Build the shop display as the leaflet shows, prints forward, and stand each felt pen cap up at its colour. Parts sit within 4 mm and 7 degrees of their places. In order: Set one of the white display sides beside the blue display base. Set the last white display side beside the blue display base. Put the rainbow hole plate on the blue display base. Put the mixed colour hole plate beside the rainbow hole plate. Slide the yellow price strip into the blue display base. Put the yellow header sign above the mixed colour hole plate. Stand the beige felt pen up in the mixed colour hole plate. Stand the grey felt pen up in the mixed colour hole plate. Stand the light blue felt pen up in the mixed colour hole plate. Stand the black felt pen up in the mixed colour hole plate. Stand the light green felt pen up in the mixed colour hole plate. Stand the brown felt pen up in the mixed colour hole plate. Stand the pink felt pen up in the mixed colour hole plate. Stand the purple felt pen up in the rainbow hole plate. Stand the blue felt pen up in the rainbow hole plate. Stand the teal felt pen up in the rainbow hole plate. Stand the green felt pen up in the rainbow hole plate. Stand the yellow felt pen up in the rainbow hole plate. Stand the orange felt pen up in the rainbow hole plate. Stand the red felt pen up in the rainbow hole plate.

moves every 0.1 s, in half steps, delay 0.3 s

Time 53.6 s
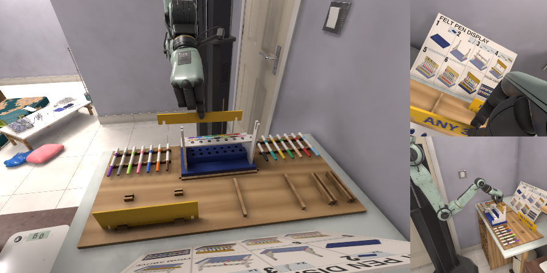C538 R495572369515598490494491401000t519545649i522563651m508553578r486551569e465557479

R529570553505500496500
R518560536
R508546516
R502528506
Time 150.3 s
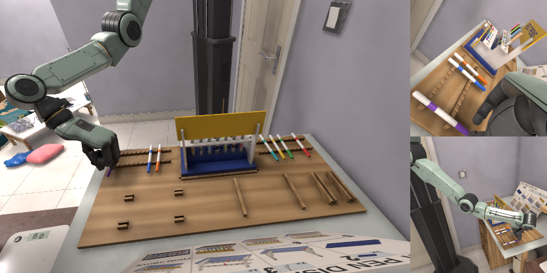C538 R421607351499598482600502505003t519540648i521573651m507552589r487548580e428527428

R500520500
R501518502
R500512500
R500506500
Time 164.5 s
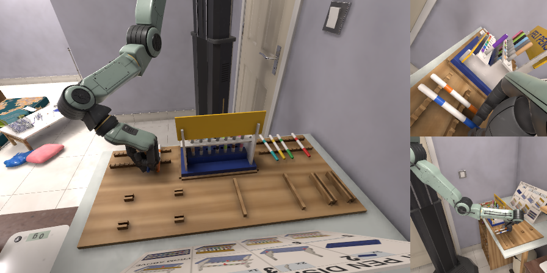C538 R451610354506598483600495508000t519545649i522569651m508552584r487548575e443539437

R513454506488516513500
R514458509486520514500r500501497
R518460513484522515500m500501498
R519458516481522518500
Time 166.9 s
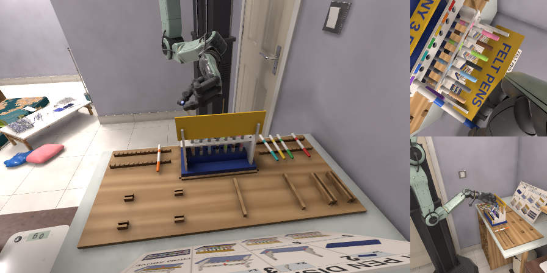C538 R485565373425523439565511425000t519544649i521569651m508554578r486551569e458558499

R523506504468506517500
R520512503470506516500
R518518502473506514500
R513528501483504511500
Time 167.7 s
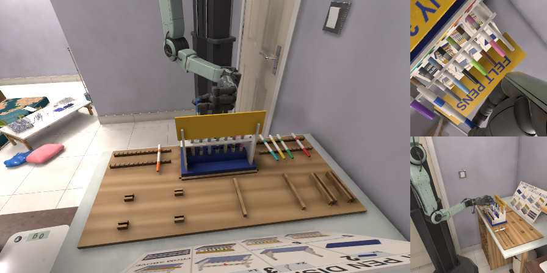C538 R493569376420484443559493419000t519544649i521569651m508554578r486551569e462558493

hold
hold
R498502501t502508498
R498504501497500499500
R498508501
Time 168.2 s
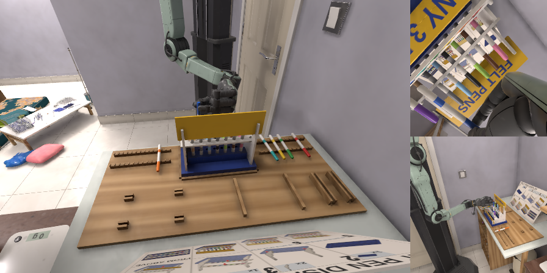C538 R493570376420483443559493420000t519544649i521569651m508554578r486551569e463558493

R498510501
R500510500
R500510500
R500510500
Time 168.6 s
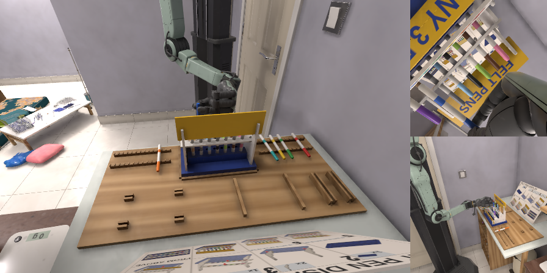C538 R493571376420483443559491420000t519544649i521569651m508554578r486551569e463558493

R500510500
R500508500500500500500
R500506500
hold
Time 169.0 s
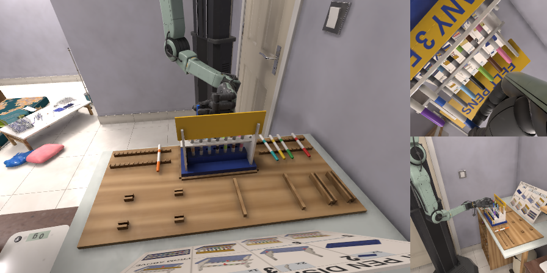C538 R493573376420483443559491420000t518545649i521569651m508554578r486551569e463558492

R500502500
hold
R500496500
R500490500
R500488500501500502500
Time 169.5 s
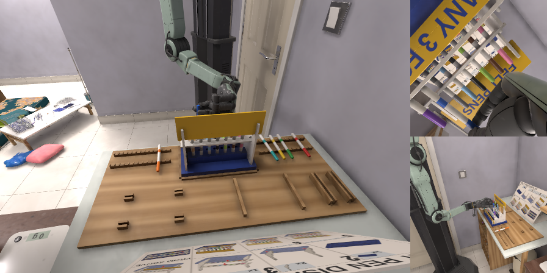C538 R493573376420483443559491420000t519545649i521569651m508554578r486551569e463558492

R500492500
R501496502501502502500
hold
R500498500
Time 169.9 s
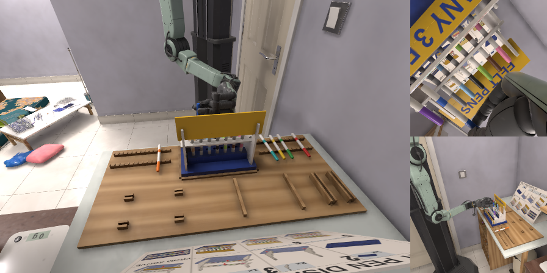C538 R493571376420482443559492420000t519545649i521569651m508554578r486551569e463558493

hold
hold
R498500501502500499500
R500500500503500501500
R500504500
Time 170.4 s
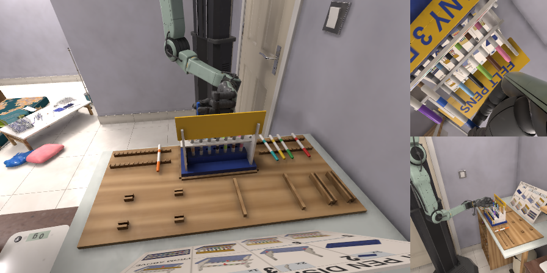C538 R493571376419482444558492419000t519545649i521569651m508554578r486551569e463558493

R500510500
R500512500
R500510500
R500510500
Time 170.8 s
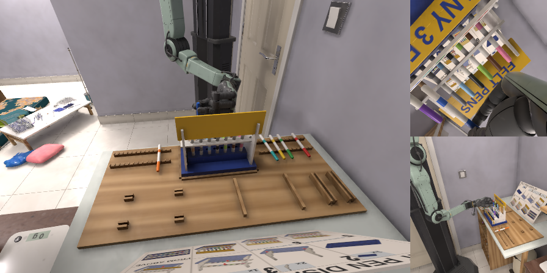C538 R493572376419482443558494419000t519545649i521569651m508554578r486551569e463558493

R500508500
R500504500
hold
hold
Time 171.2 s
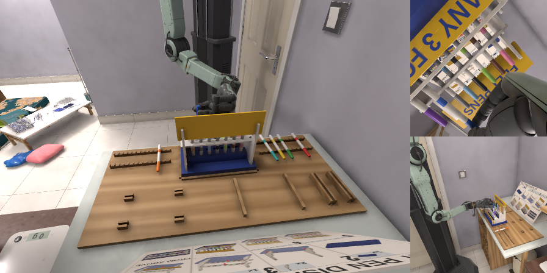C538 R493574376419482443558494419000t519545649i521569651m508554578r486551569e463558492

R498528501
R501554502
R501556502
R500548500t502506498i501494498
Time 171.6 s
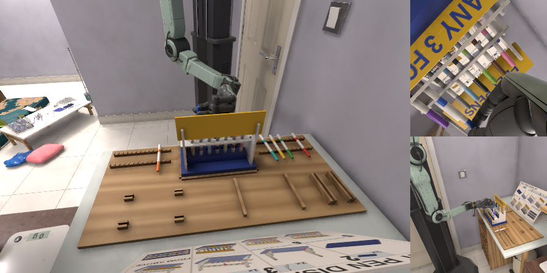C538 R493577376419482443558494419000t519545649i521569651m508554578r486551569e464558492

R500534500t500502500i500498500
R498522501t500499500i500501500
R500512500
Rt500499500i500501500
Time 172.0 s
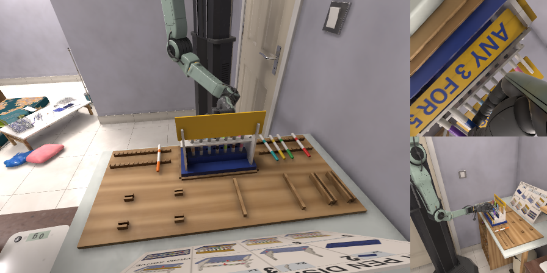C538 R493587376419482444558494419000t519544649i521569651m508554578r486551569e467558489

Ri500501500
Rt500497500i499503500
hold
Rm500500502r500499502
Rm500498504r500498505
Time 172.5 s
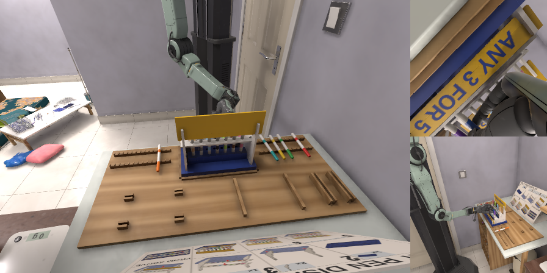C538 R493589376419482443558494419001t519542649i521571651m508553578r486551569e467558488

R511496506i500500499m500498505r501498508
R528490517502498499500i500499499m500498505
R544486520509496496500t501500500m500498505r500499505
R553488514521492492500m500500503
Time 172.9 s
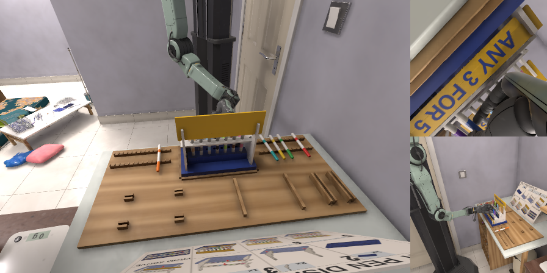C538 R493589377419482443558494419004t519540649i521573651m508552581r486550572e468558488

R554492507528488489500m500500503r500500502
R550496502532486488500
R547496499531486486500m499501502
R546496497531486486500m499501502
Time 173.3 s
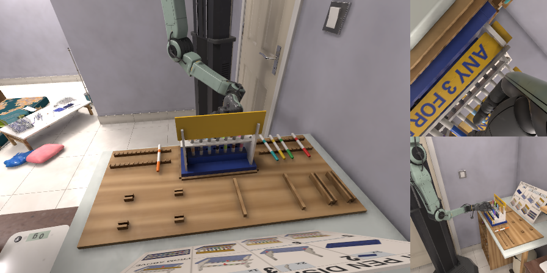C538 R503587380422492438562500421002t519540649i521573650m508550586r486548579e466558490

R547496499533484485500
R545496500533484485500m500501502
R543498501531484486500
R543498501531484486500
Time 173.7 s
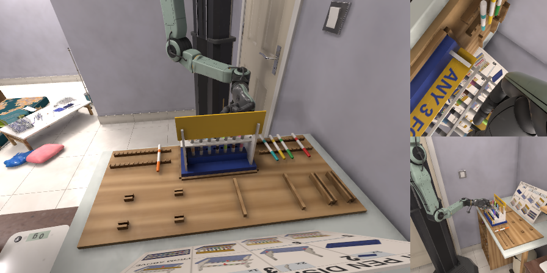C538 R514587379429515431570512430003t520540649i521573650m508551588r487549579e466558491

R543500501531484486500
R542500499530482484500
R541502495530482484500
R539506491530482484500
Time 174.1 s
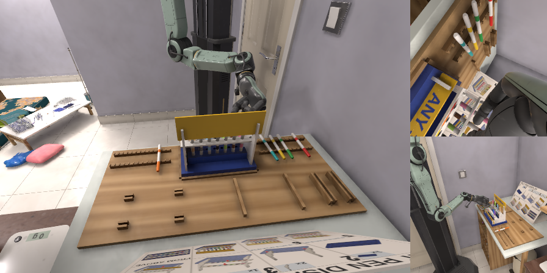C538 R525588380440539430580520443003t520540649i521573650m508552590r487549579e468558489

R536508488531482486500
R535508486531482486500
R537512484530482484500
R533514481530482482500
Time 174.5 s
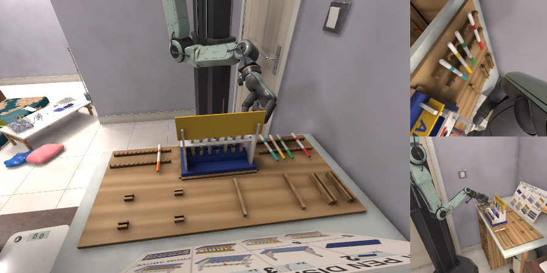C538 R535590378457562435590522462003t520540649i521573650m508552590r487549579e472557484

R532514477530482482500
R530516478528480485500
R529518476528480485500
R527520477530480482500
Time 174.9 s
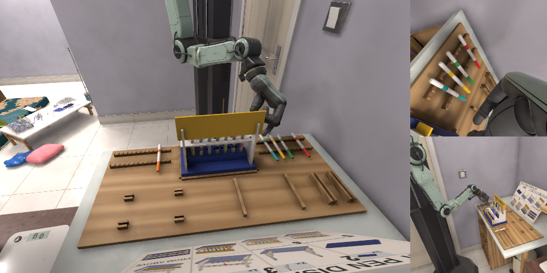C538 R543593375472578444596518477003t520540649i521573650m508552590r487549579e477555474

R527520475528480483500
R525524475528482483500
R519530482523486487500
R511540489514490491500
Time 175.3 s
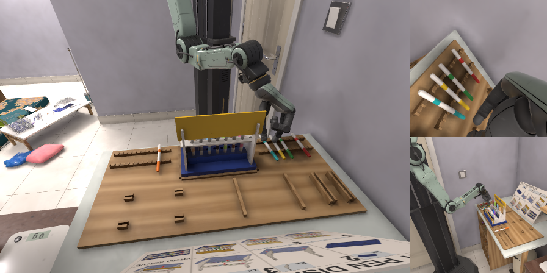C538 R550598371489591459599510496003t520540649i521573650m508552590r487549579e481551461

R505534496507496495500
R500516500
hold
R499500503
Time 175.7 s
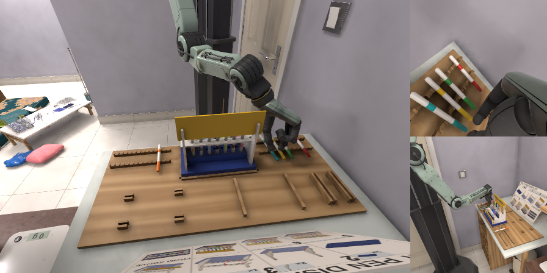C538 R554605368500596472600502506003t520540649i521573650m508552590r487549579e484547453

hold
R502500499502504499500
R502500499504510499500
R502498499506520500500
